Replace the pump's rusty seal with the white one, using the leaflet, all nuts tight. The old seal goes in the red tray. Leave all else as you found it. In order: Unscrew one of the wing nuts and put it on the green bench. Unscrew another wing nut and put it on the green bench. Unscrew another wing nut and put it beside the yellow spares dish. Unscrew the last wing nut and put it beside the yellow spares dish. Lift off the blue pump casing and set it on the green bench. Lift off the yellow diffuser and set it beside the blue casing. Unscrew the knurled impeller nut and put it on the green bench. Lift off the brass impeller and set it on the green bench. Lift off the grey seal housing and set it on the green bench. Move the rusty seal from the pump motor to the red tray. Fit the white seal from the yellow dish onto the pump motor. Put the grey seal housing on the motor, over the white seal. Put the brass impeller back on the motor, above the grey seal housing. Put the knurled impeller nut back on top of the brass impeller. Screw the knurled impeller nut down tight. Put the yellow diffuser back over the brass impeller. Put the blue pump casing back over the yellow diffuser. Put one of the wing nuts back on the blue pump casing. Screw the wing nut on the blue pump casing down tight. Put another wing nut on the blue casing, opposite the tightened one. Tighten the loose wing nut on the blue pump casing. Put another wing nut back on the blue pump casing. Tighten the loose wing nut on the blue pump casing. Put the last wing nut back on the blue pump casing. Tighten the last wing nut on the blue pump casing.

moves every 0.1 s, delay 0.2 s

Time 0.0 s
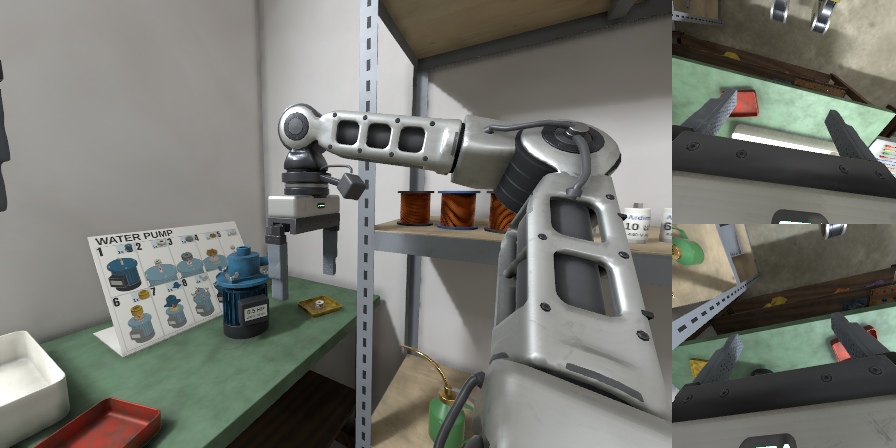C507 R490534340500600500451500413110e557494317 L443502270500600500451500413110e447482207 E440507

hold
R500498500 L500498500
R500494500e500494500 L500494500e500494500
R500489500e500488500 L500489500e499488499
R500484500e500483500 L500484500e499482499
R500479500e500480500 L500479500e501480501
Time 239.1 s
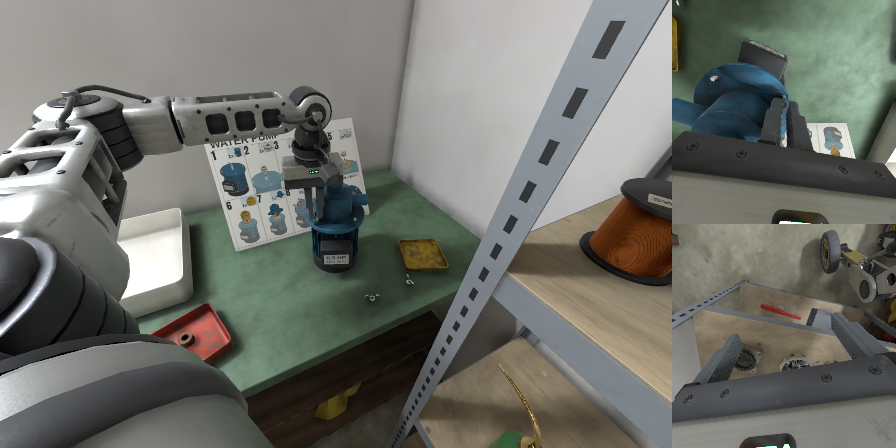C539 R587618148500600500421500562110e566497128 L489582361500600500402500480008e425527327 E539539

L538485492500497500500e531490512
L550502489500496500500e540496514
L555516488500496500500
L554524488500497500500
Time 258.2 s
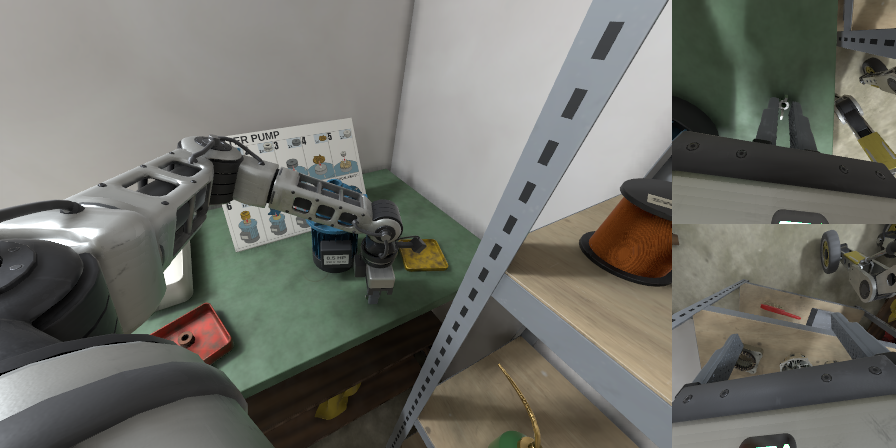C539 R587618148500600500421500562110e566497128 L521624337500600500505500400014e454543334 E539539

hold
hold
hold
L500483500
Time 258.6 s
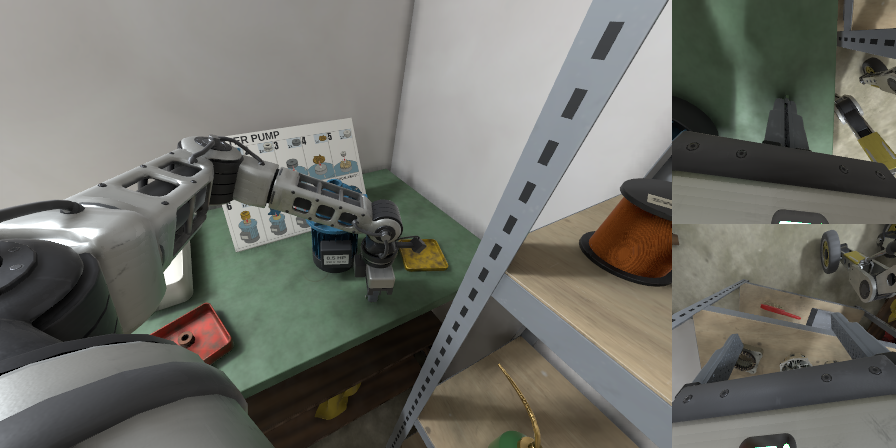C539 R587618148500600500421500562110e566497128 L521624337500600500505500400002e454543334 E539539

L500465502500497500500e492483502
L497451510500484500500e489476502
L492445517500470500500
L489443526500463500500
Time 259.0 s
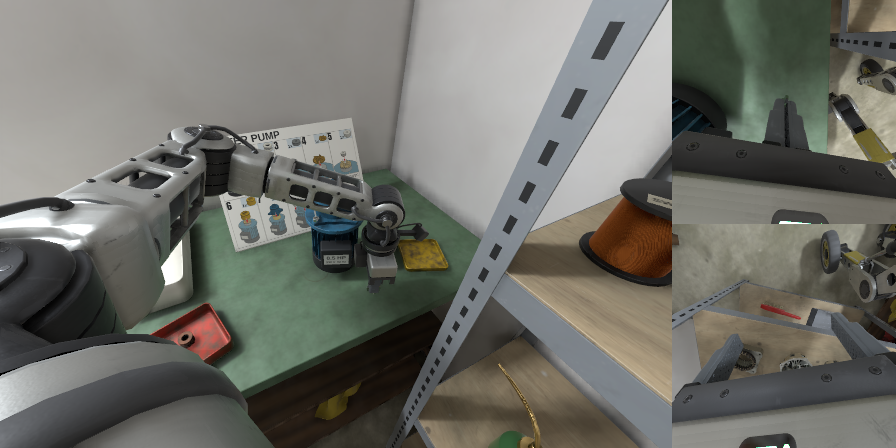C539 R587618148500600500421500562110e566497128 L521614338500600500509500400002e452540335 E539539

L486444532499461500500
L485447536499461500500
L485452536500464501500
L487466530500472501500
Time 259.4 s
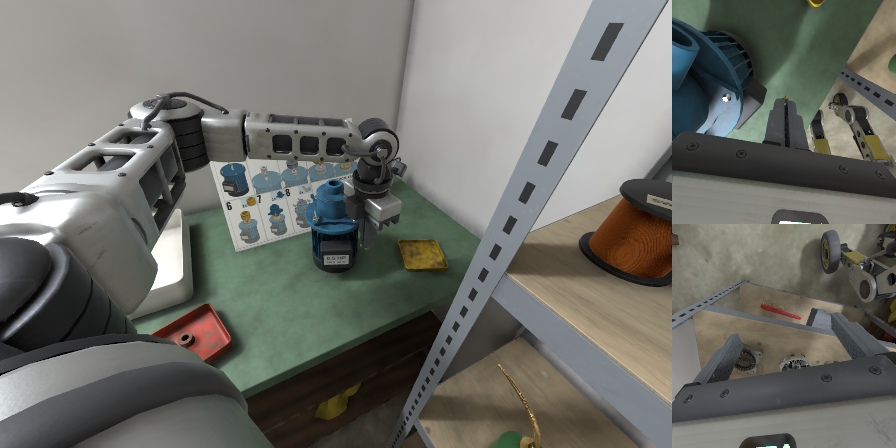C539 R587618148500600500421500562110e566497128 L516590350501600500560499420002e446530334 E539539

L491481521500480500500
L495495512501490500500
L499503504
L500505500500500500500
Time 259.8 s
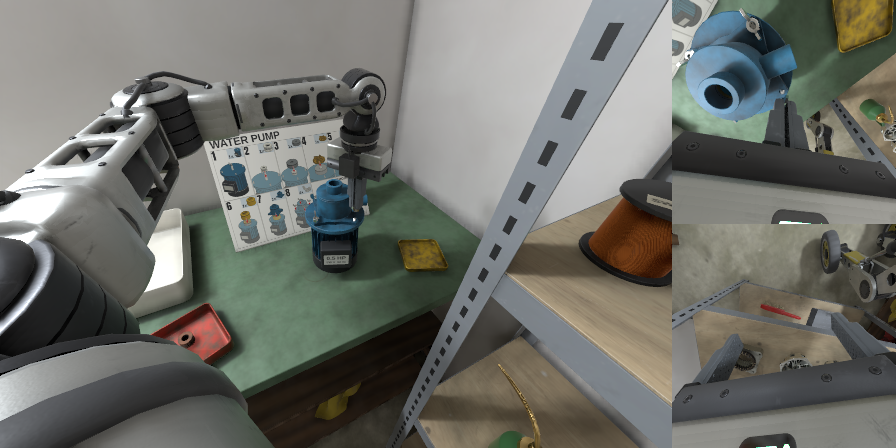C539 R587618148500600500421500562110e566497128 L510577362500600500586499449002e444525334 E539539

hold
hold
hold
L500506501
L501512501
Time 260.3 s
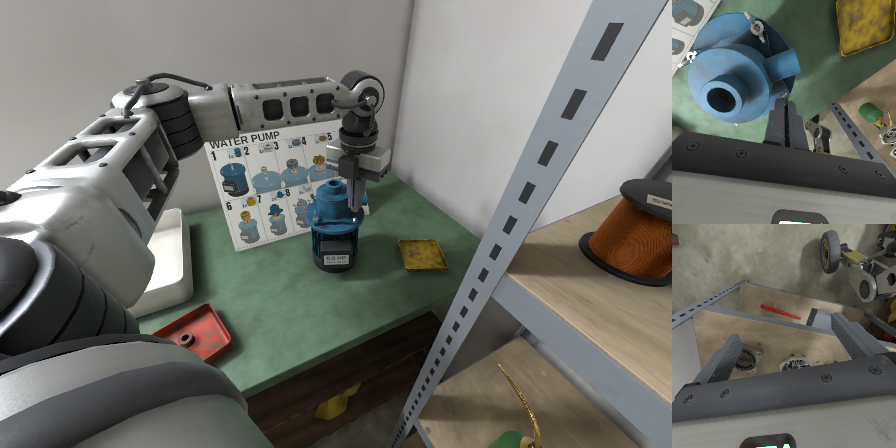C539 R587618148500600500421500562110e566497128 L510578362500600500586500449002e444526334 E539539

L501512500500499500500
L500509500
L500506500
L500505500500502500500
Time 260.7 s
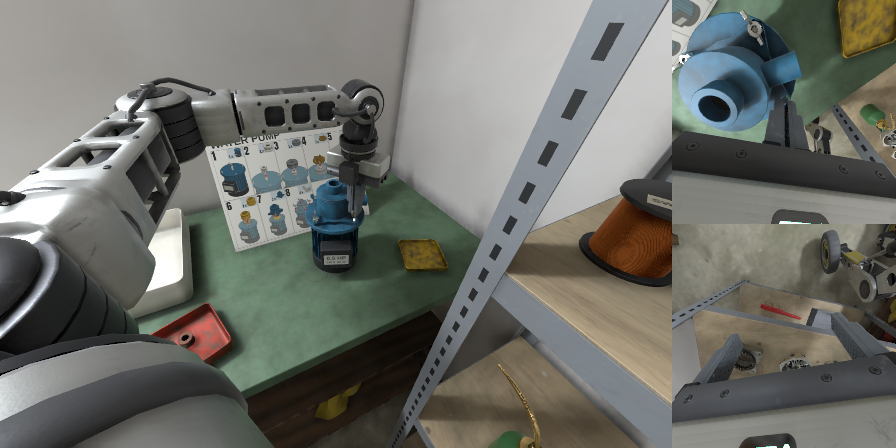C539 R587618148500600500421500562110e566497128 L511582362500600500586500450002e444527334 E539539

L500503500500512500500
L500501501500520500500e501497500
L500500501500515500500
L500498501500506500500
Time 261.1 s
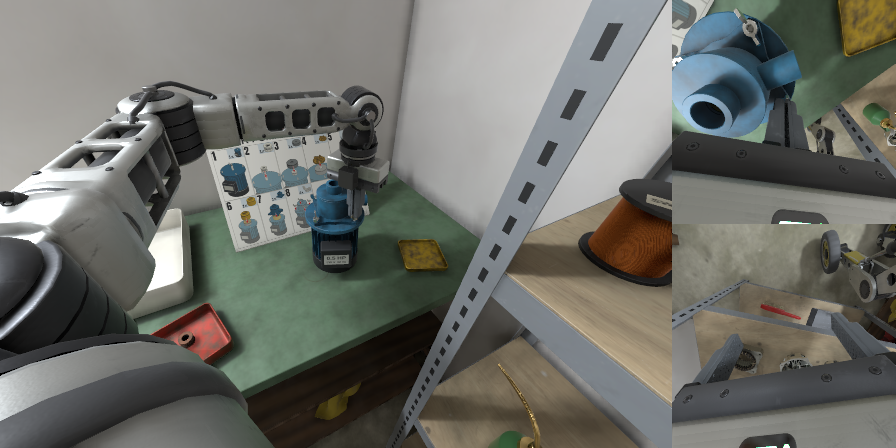C539 R587618148500600500421500562110e566497128 L511584362500600500583500444002e444528334 E539539

hold
hold
L500498501500500500510
L500498501500500500507
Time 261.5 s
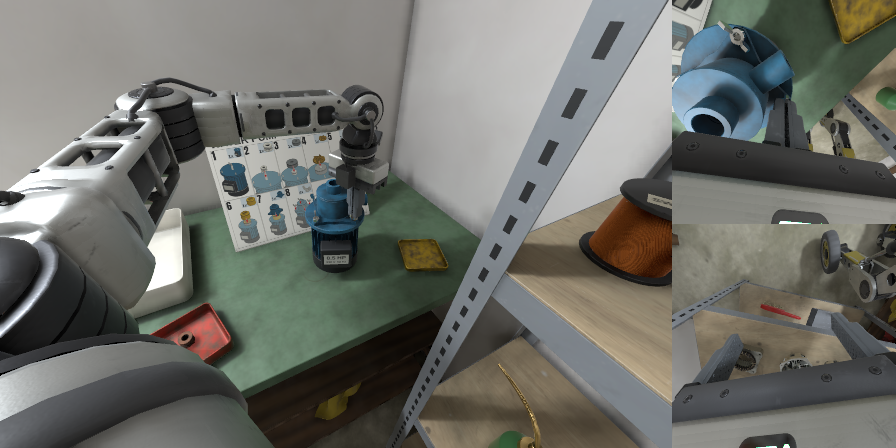C539 R587618148500600500421500562110e566497128 L511584362500600500574500433002e444527334 E539539

L500498500
hold
L500501499503500504500
L501503499509500509500
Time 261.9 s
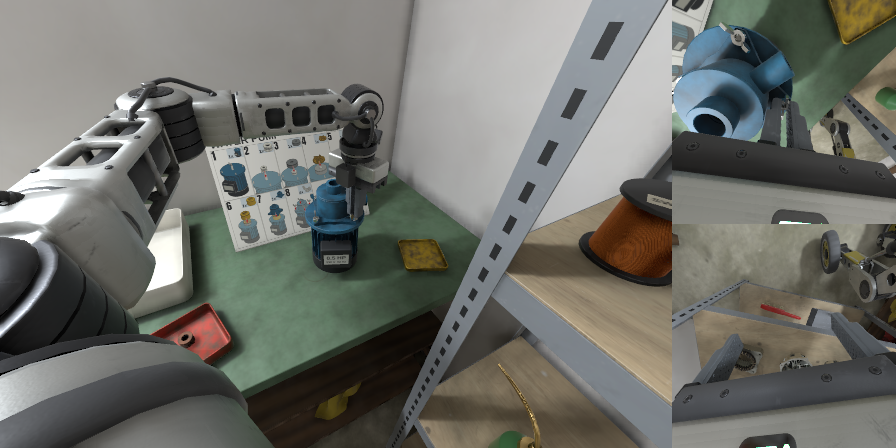C539 R587618148500600500421500562110e566497128 L511583362500600500574500433008e444527334 E539539

L502503499510501510500
hold
L500500500501500501514
hold
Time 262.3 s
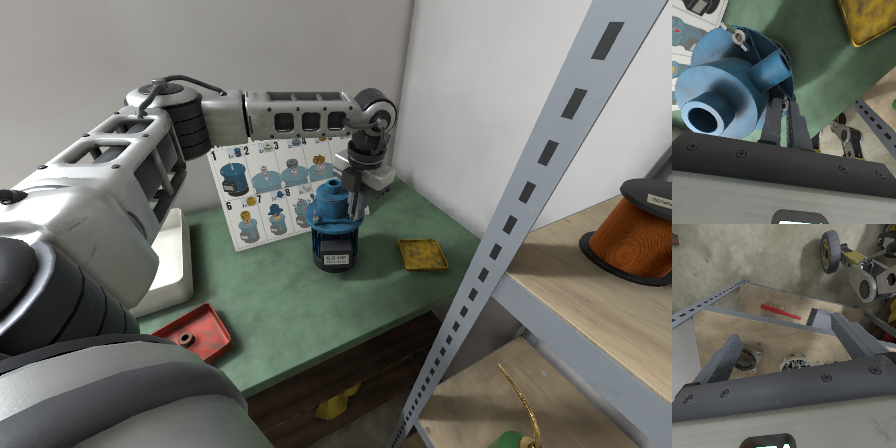C539 R587618148500600500421500562110e566497128 L511584362490599509573513433008e447526335 E539539

hold
hold
L506500503499500499500
L517501509498500498500
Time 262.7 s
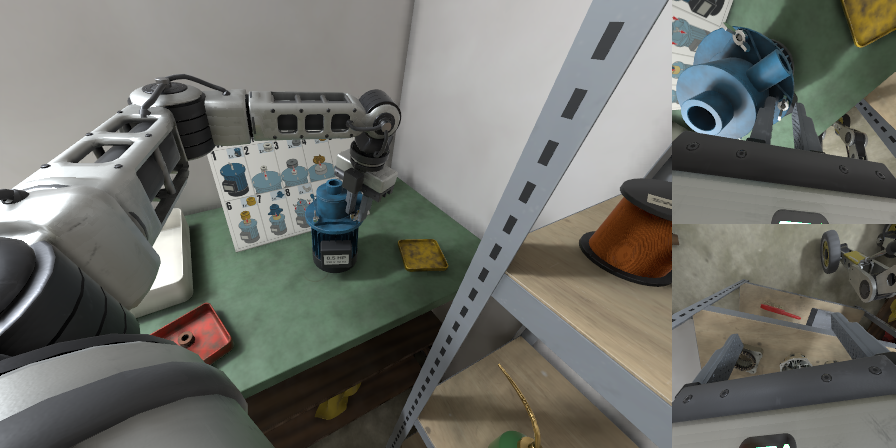C539 R587618148500600500421500562110e566497128 L511584362489599510573515433022e448526335 E539539

L522501503495500496500
L519499488492500492500
L509498478493500491500
L493499477
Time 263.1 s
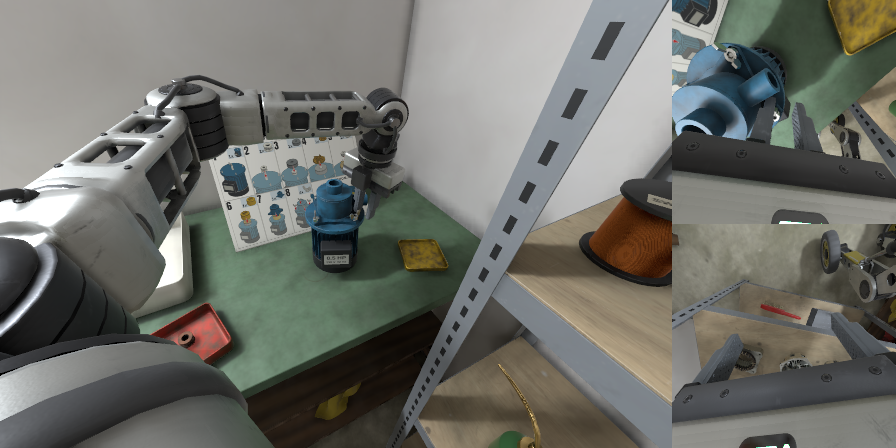C539 R587618148500600500421500562110e566497128 L516584364492599506574510433023e453526335 E539539

L483500482500500500504
L480501486501500503500
L481501498504500505500
L484502513507500508500
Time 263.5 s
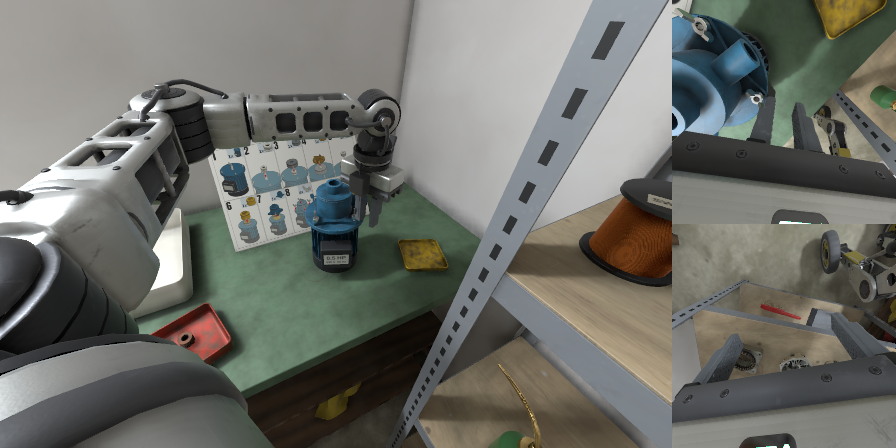C539 R587618148500600500421500562110e566497128 L515584355500600501574501433024e446527334 E539539

L492502520507499508500
L505501520504499505500
L515500517501500501500
L522500516499500498500
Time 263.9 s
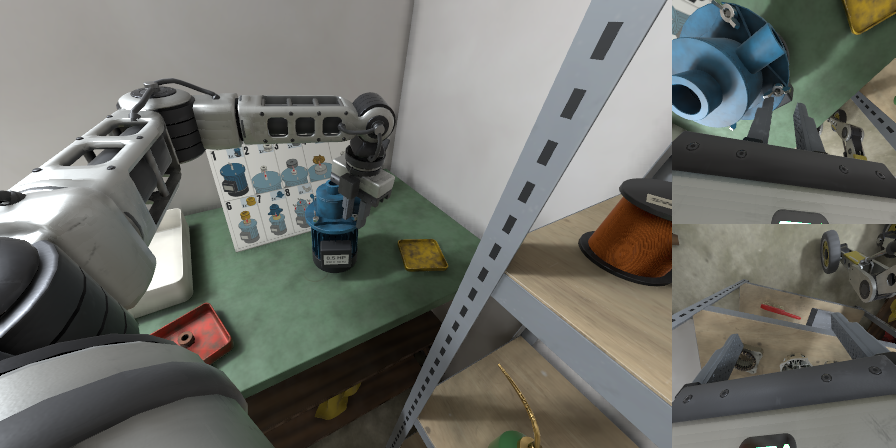C539 R587618148500600500421500562110e566497128 L510584358491599509573513433026e445527334 E539539

L522500505496500495500
L518498488492501491500
L509497478493501491500e490499499
L494499477
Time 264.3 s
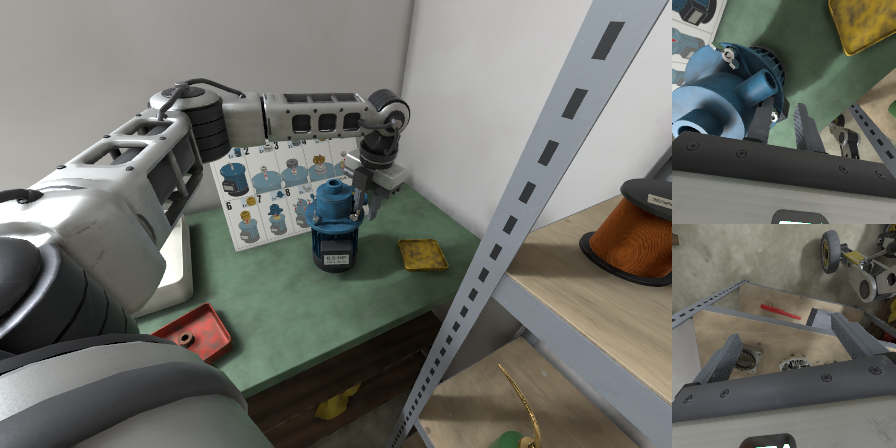C539 R587618148500600500421500562110e566497128 L517585363492599506574510434027e453527335 E539539

L482500482500500500500
L478501486501500502500
L480501498504499505500
L484502513507499508500
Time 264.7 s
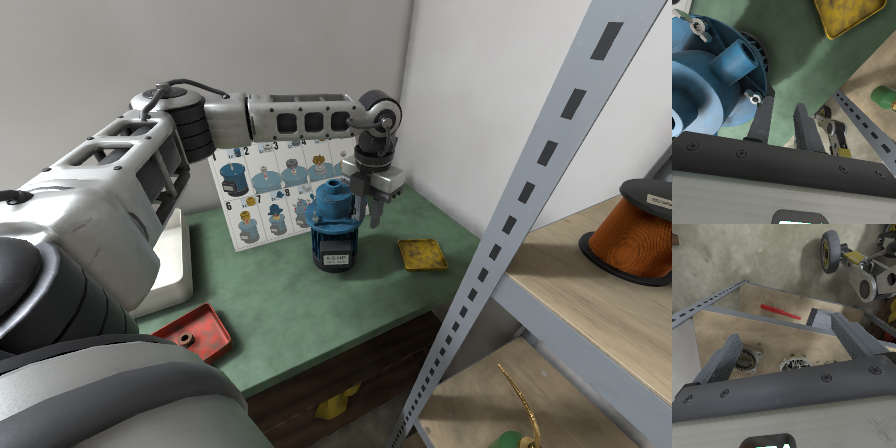C539 R587618148500600500421500562110e566497128 L516584355499600501574501432026e446527334 E539539

L493502521507500508500
L505501520504500505500
L516501517500500501500
L522500515498500498500
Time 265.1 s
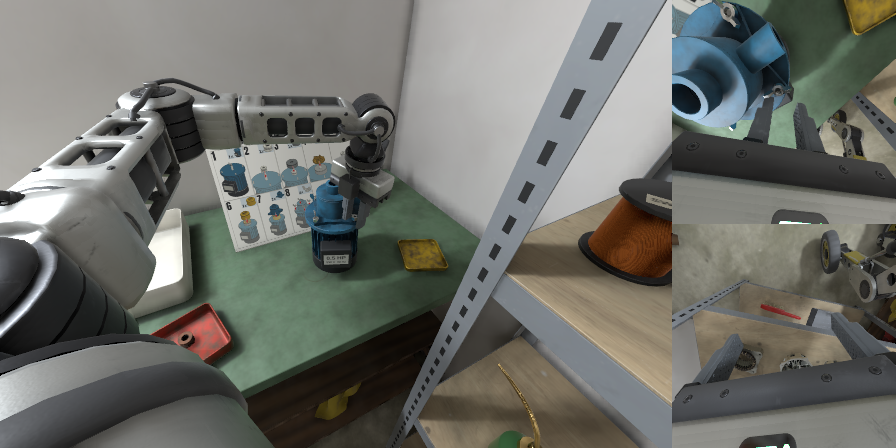C539 R587618149500600500421500562110e566497128 L510585358490599509573513433026e445526334 E539539

L522499505496500494500
L519498488493500491500
L509498478493501491500
L493499477
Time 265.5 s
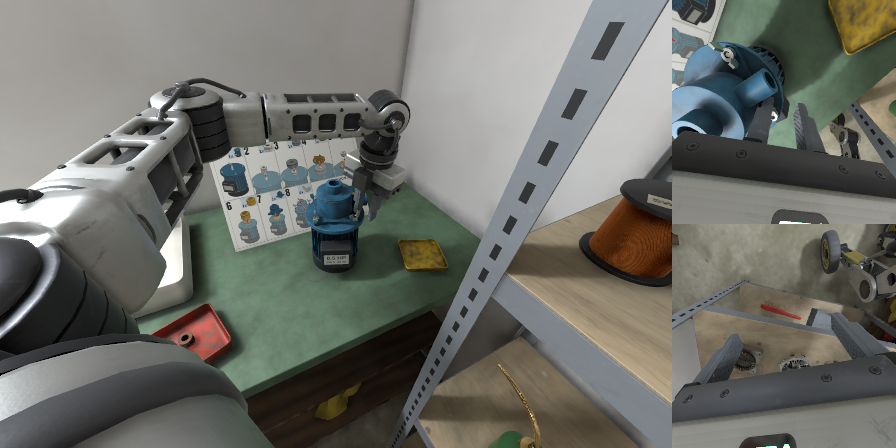C539 R587618148500600500421500562110e566497128 L516585363492599506574510433027e453527335 E539539

L481500483500500500500
L479501487502499502500
L481501498504500505500
L485502513507500508500
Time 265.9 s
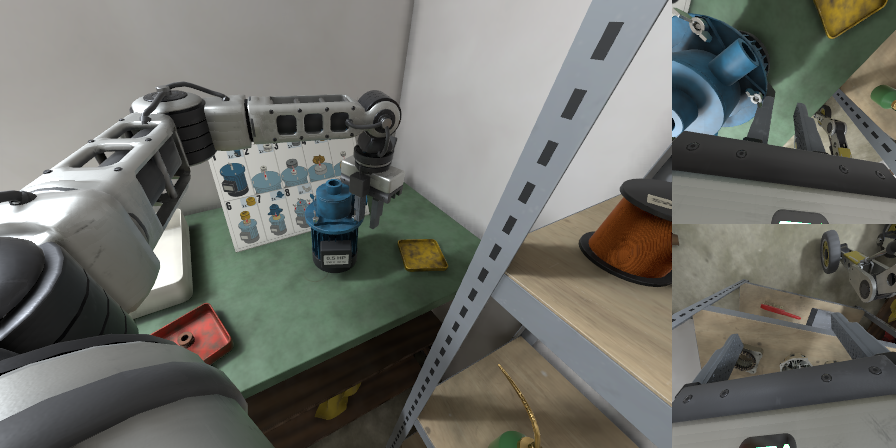C539 R587618148500600500421500562110e566497128 L515584355499600501574501432026e446528334 E539539

L493502520507500508500
L505501520
L515500517e521497503
L522500515499500498500e523498503
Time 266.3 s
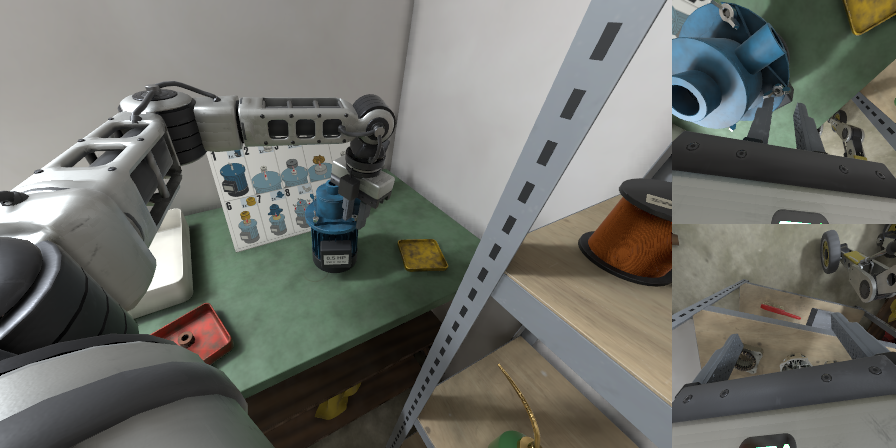C539 R587618149500600500421500562110e566497128 L510585358490599509573513433026e445527334 E539539

L523499505496500495500e514500501
L519498488492500491500e502502500
L509498479493500491500
L493499478
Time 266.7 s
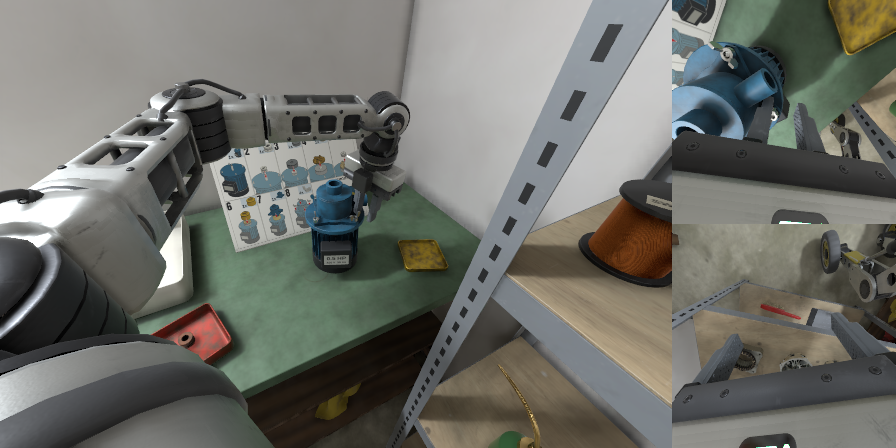C539 R587618148500600500421500562110e566497128 L517585363492599506574510433027e453527335 E539539

L481500483500500500500
L478501486501500502500
L481501498504500505500
L484502513507500509500
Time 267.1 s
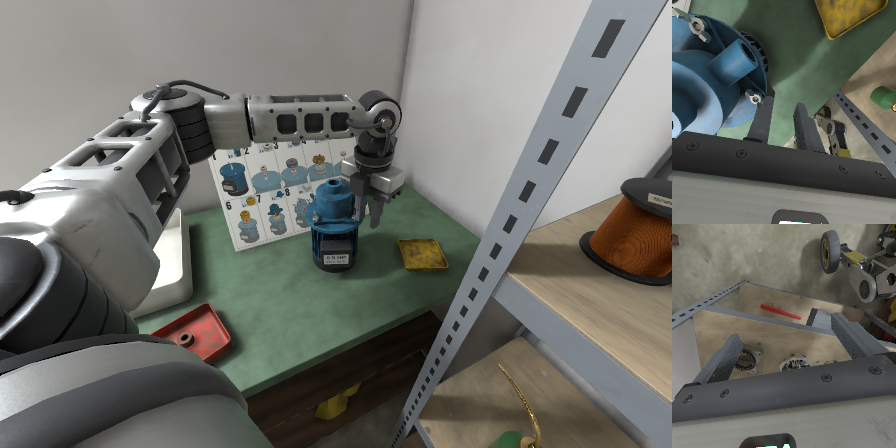C539 R587618148500600500421500562110e566497128 L516584355499600501574501433026e446527334 E539539

L492502520507500508500
L503501518504500504500
L508501512
hold
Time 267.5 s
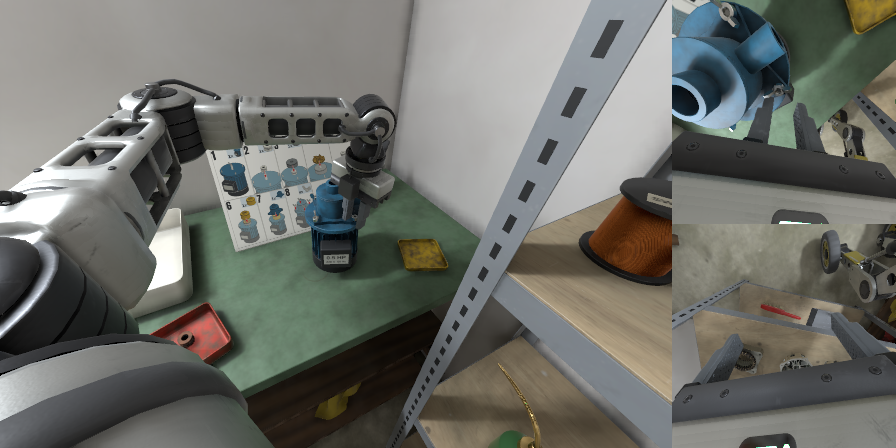C539 R587618148500600500421500562110e566497128 L509585358490599509573513433026e445527334 E539539

L503500502500500500490
hold
hold
L502500499
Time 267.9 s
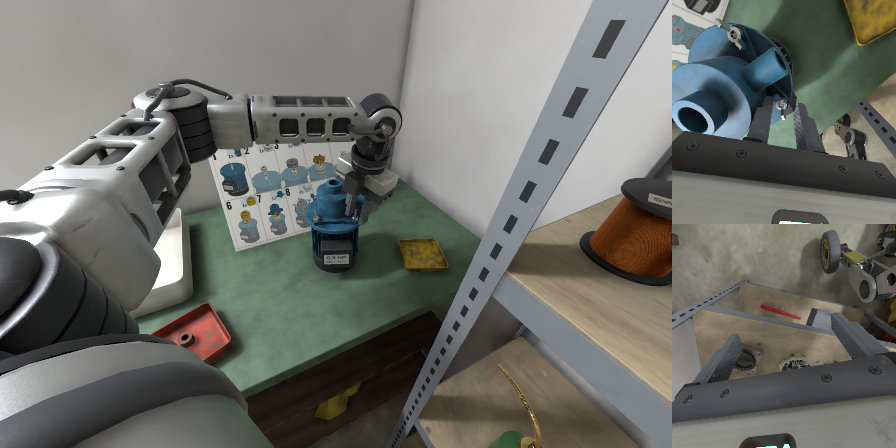C539 R587618148500600500421500562110e566497128 L511585361488599510573515434018e448527335 E539539

L501500500
L499499502
L498499503500500499493
hold
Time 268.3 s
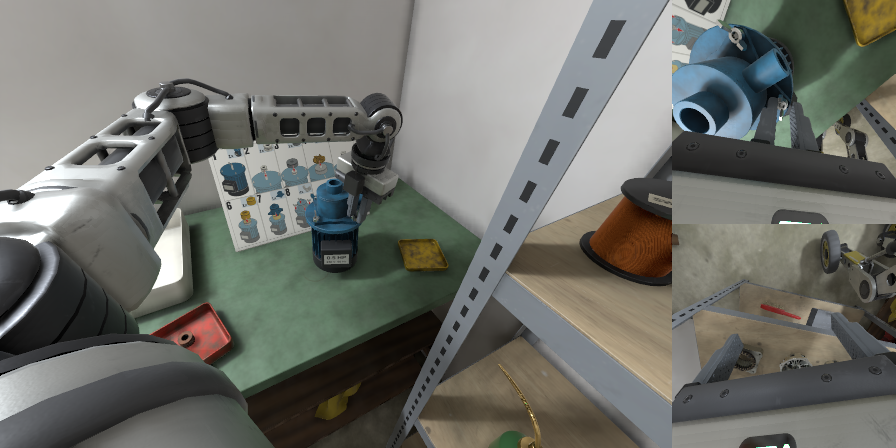C539 R587618148500600500421500562110e566497128 L511585361488599510573515434017e449527335 E539539

hold
L500500500
L500500500497500497500
L500499500492500491500
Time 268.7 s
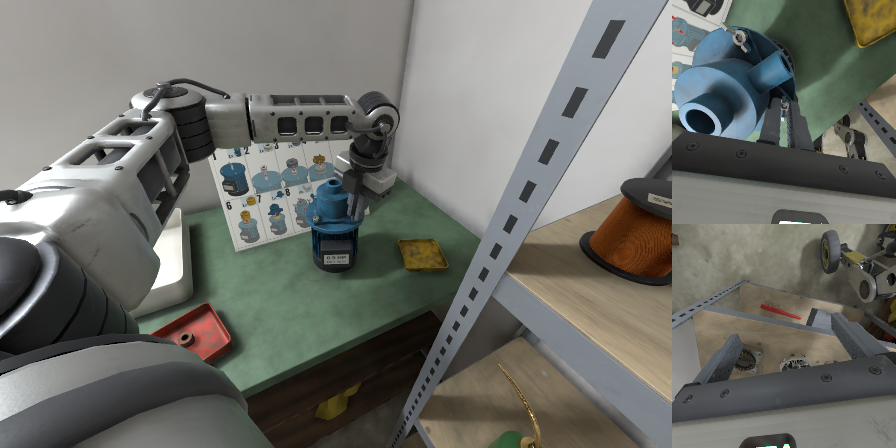C539 R587618148500600500421500562110e566497128 L511585362489599510573514434010e448527335 E539539

L500499500491500490490
hold
hold
hold
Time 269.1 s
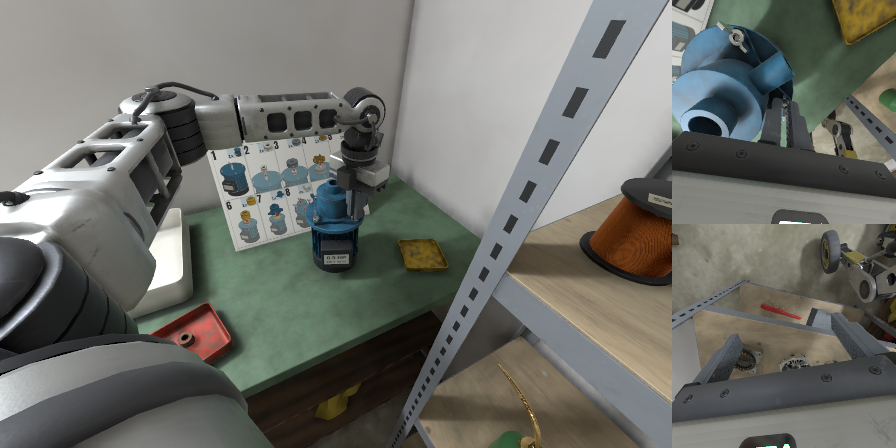C539 R587618148500600500421500562110e566497128 L511584362500600500574500433003e444528334 E539539

L500500500500510500500
L500500500500528500500
L500500500500540500500
L500500500500541500500
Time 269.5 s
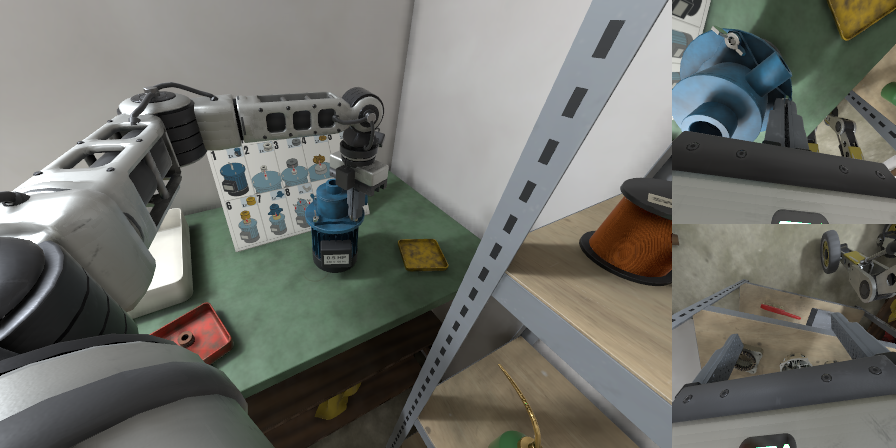C539 R587618148500600500421500562110e566497128 L511584362500600500566500425002e444528334 E539539

L500500500500531500500
L500500500500516500500
hold
hold
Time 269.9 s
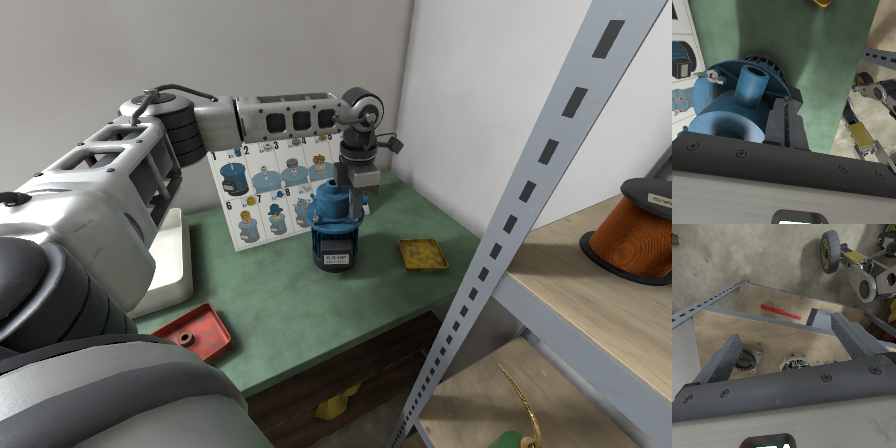C539 R587618148500600500421500562110e566497128 L511584362500600500523500403002e444529334 E539539

L500500500500501500510
L500500500500501500507
L499498502
L499482501e501490500
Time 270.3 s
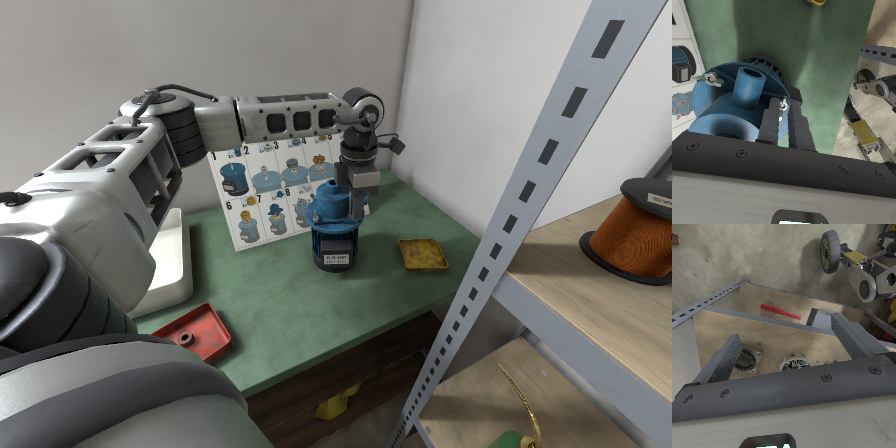C539 R587618148500600500421500562110e566497128 L511584362500600500522500402012e444529334 E539539

L497464500e498484499
L488453496e491482497
L476453492
L460462488
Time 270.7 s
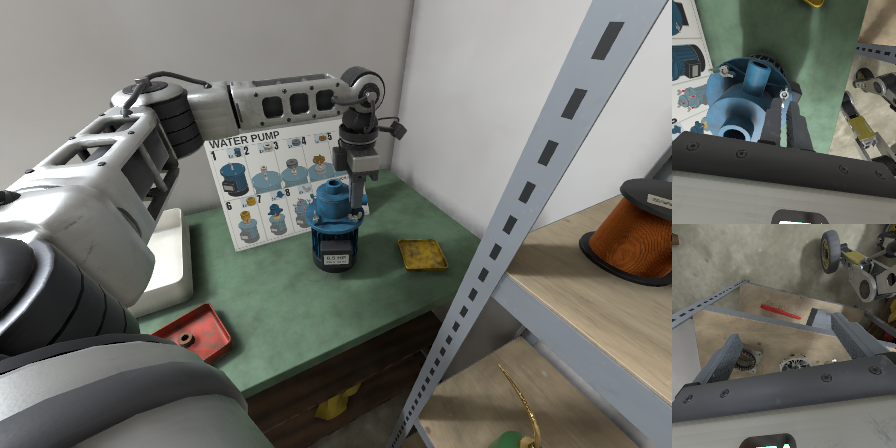C539 R587618148500600500421500562110e566497128 L510574362500600500521500402008e444525334 E539539

L447474484500500500540
L441486482499500500540
L442494482499500501537
L453499485
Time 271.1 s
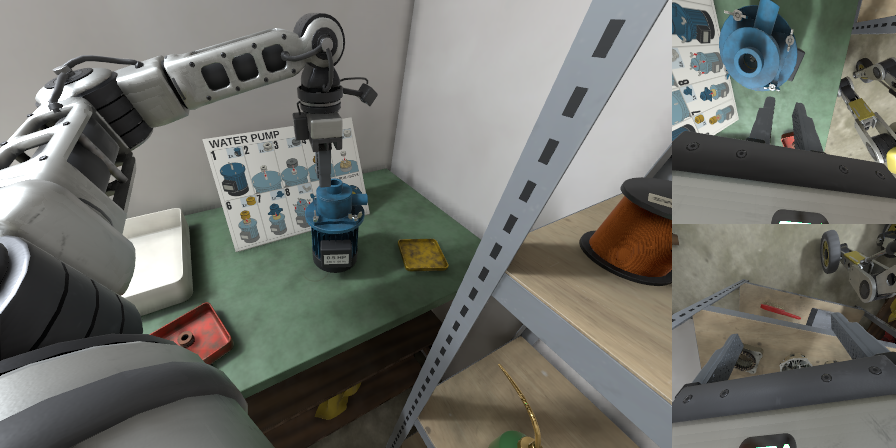C539 R587618148500600500421500562110e566497128 L491559356501600501521501402039e429521329 E539539

L467501489
L483501494
L494501498
L499501500500500500500
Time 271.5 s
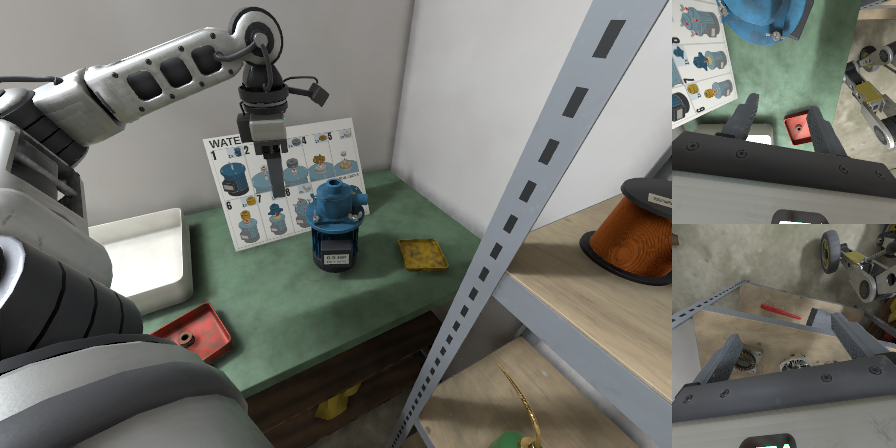C539 R587618148500600500421500562110e566497128 L473559350500600500521500402060e413525319 E539539

hold
L500500500
hold
hold
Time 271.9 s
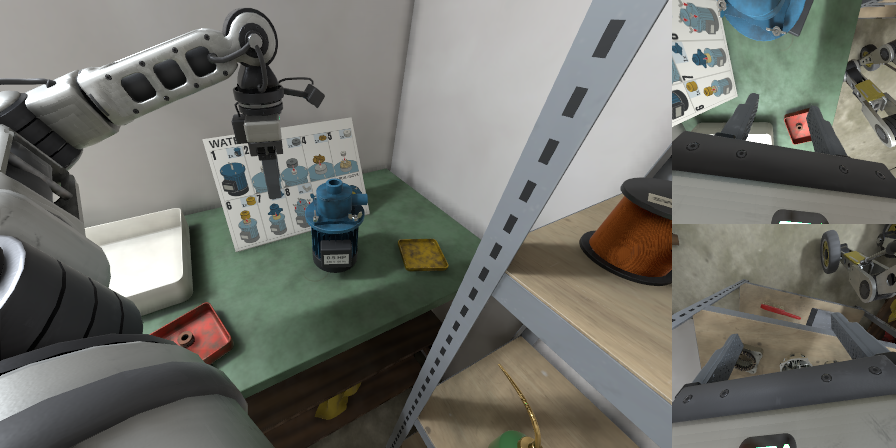C539 R587618148500600500421500562110e566497128 L473559350500600500521500402060e411525318 E539539

hold
hold
hold
hold
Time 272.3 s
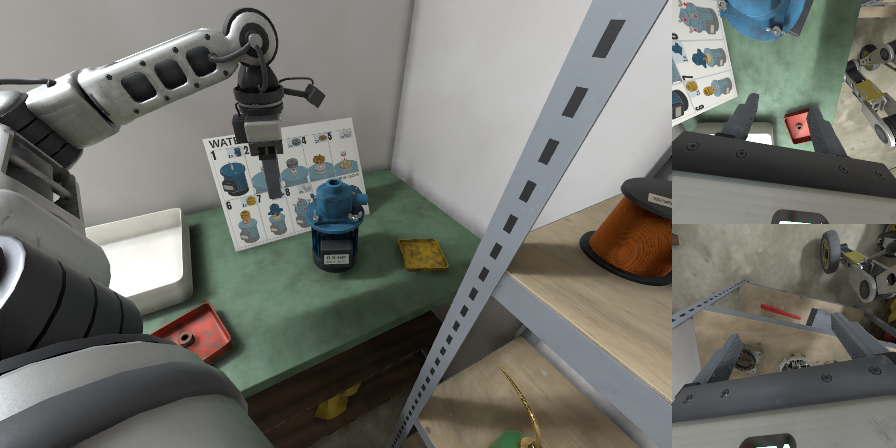C539 R587618148500600500421500562110e566497128 L473559350500600500521500402060e412525318 E539539

hold
hold
hold
hold
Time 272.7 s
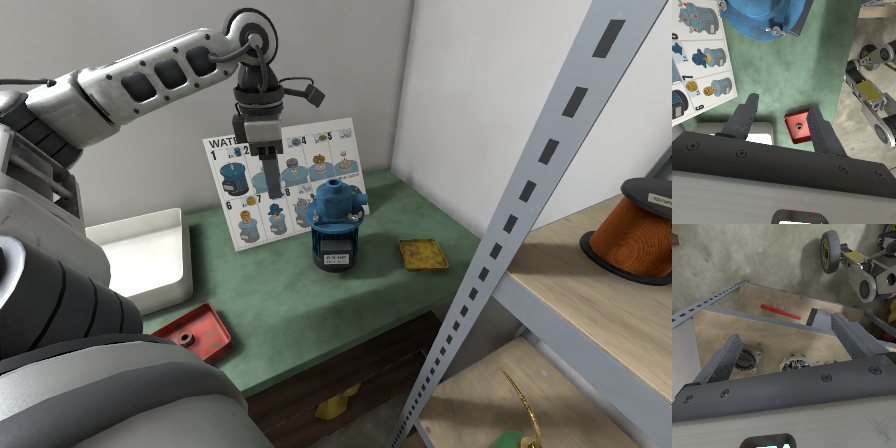C539 R587618148500600500421500562110e566497128 L473559350500600500521500402060e412525318 E539539

done
